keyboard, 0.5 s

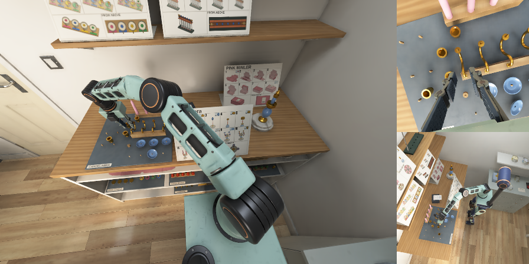R -420 600 510, -2 98 21, 99 0 10, 32. Base. Head -7 53. Camera 715, 0 80 60, 100 0 0

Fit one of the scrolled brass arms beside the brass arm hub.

> a1 f21 w5 i1 q1
